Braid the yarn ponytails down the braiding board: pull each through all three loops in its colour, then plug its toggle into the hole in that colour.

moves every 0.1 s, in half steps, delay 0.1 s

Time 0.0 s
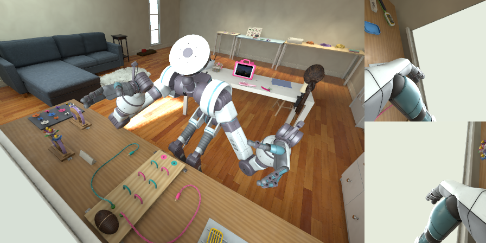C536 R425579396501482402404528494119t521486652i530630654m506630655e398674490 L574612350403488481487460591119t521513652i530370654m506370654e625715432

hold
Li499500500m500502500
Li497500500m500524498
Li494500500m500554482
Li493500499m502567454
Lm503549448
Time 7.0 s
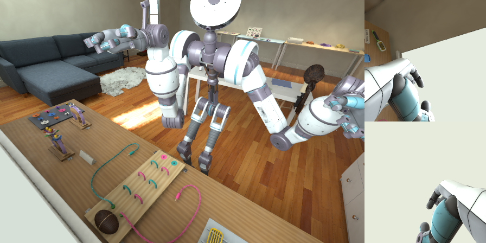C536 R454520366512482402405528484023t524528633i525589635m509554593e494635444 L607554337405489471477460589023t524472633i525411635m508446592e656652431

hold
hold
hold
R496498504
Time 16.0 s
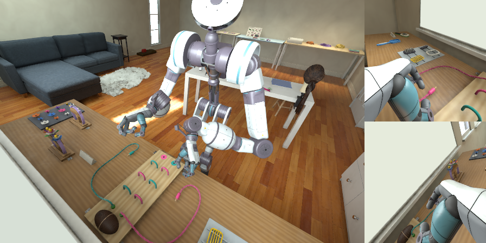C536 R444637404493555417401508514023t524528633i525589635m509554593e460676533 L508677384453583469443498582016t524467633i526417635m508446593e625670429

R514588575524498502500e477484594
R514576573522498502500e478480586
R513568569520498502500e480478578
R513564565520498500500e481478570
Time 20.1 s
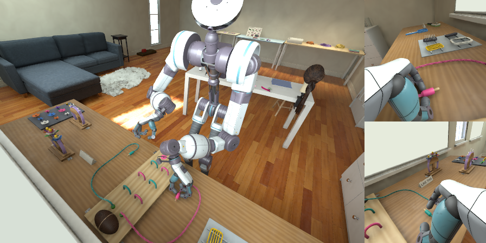C536 R450672439493579439401500511023t524528633i525589635m509554593e449665574 L507703367484593466410500544007t525463633i527425635m508446593e585683454

Lt499496500i501505500
Lt499500500i500500499
Lt499499500i500501499m500500498
Lt499496499i500503498m500501496
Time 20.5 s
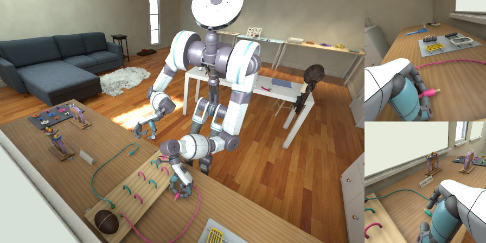C536 R450672439493579439401500511023t524528633i525589635m509554593e449665574 L507703367484593466410500544004t525462633i527428636m508446593e586683454

Li501504498
L500502500t500495499i501505498m500500496
L500488498500504500500m500500496
L500470494500510500500t500495499m500500496e513496481
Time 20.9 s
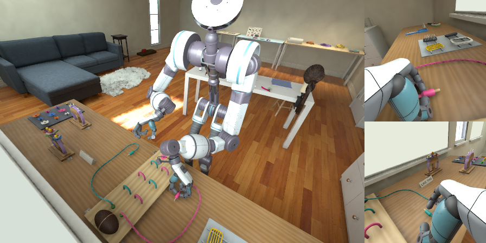C536 R450672439493579439401500511023t524528633i525589635m509554593e449665574 L507703367484593466410500544003t525461632i527429635m508446589e585683454

L497452490500516500500t500497499i500503499m500500496e518494469
L493448486500524498500t500498500i500502500m500500496
L486458479502538498500m500499497
L482470471502548498500m500499499
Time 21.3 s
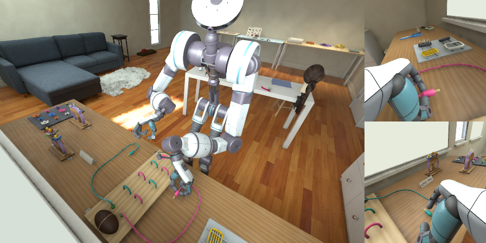C536 R450672439493579439401500511023t524528633i525589635m509554593e449665574 L506694365481593468416501554003t525461633i527429635m508446583e589682449

L479480463502556498500e558482444
L477482460502562498500t501496498i501503498e563476435
L477482458502564498500i501504498m500500499e563472433
L475482460502564498500t501495498m500500498e559468433
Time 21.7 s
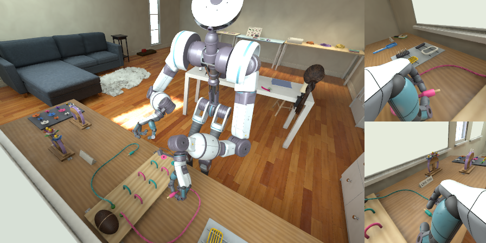C536 R450672439493579439401500511023t524528633i525589635m509554593e449665574 L501689358473594479443502582004t524461633i527428635m508445582e599678437

L473482460502564498500m500499497e555464432
L471482460502564498500t501495498i501505498e549458430
L469488462502564498500e543454431
L465488463500564498500t501494498i501506498e535452429
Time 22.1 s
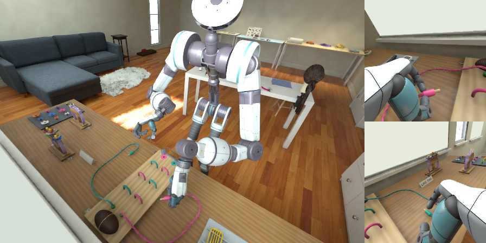C536 R450672439493579439401500511023t524528633i525589635m509554593e449665574 L495685350470595494487502599004t525461633i527429635m508444580e610670422

L461492467498564498500m500500499e523452430
L458494469498562496500e511450431
L454494471496562496500
L450496472496564496500
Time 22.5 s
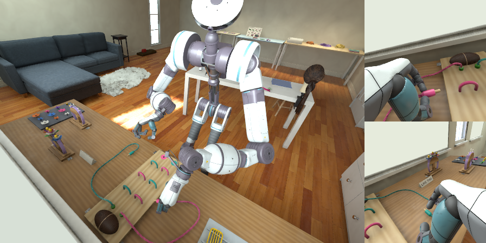C536 R450672439493579439401500511023t524528633i525589635m509554593e449665574 L487683343475597506533502594004t525461633i528429636m508444579e614660407

L448502474496564494500
L446500476494562494500
L444500476494562496500
L444500476494562496500
